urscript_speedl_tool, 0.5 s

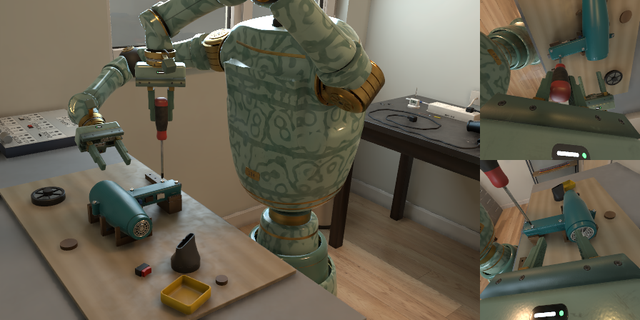R -294 466 1115, 56 42 -71, -78 -1 -62, 56. L -172 334 1093, 0 100 0, -99 0 -14, 29. Base. Camera 586, 1 37 93, 100 -4 0

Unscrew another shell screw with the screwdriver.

speedl(in_tool([0.000, 0.000, 0.000, 0.00, 0.00, 0.00]), a=5) # right
rq_move(126) # right
speedl(in_tool([0.002, -0.001, 0.000, 0.00, 0.00, 2.09]), a=5) # left
rq_move(252) # left
set_base([0.000, 0.000, 0.000])
